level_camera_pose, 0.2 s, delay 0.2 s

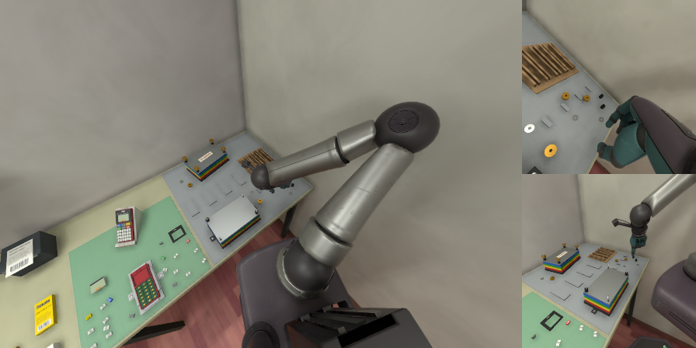R 66 643 414, 0 100 -1, 64 1 77, 16, tips 15 25 124, 15 69 125, 6 43 73, -10 41 66, -21 40 58. Base. Camera 1638, 0 80 61, 100 0 0
R517661354500600499564501577016t500500500i500500500m500500500r500500500l500500500 B500500500

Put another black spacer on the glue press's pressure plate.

R538665374500600500567500574016t500499500m500500501l500500501
